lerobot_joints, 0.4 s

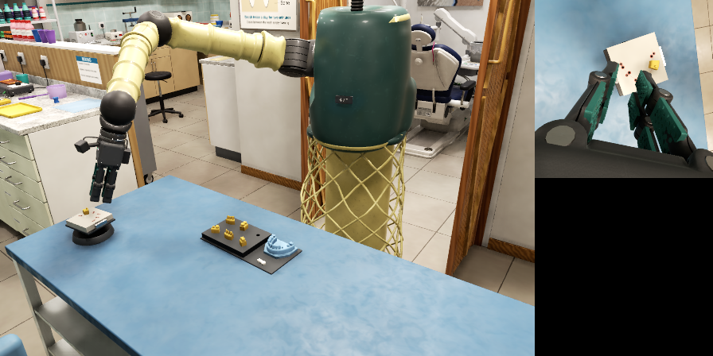R joints 117 49 48 86 88 66 -101, 887 -477 131, 26 -25 -93, -70 -72 0, 25. Torso joints 683. Camera 1626 324 611, -83 -37 -42, -38 92 -4
{"j1.pos": 116.5, "j2.pos": 49.1, "j3.pos": 48.3, "j4.pos": 85.8, "j5.pos": 87.6, "j6.pos": 66.0, "j7.pos": -100.8, "grip.pos": 22, "t1.pos": 682.6}

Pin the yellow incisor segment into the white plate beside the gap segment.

{"j1.pos": 116.4, "j2.pos": 39.5, "j3.pos": 48.7, "j4.pos": 89.7, "j5.pos": 89.9, "j6.pos": 75.9, "j7.pos": -66.9, "grip.pos": 22, "t1.pos": 681.6}
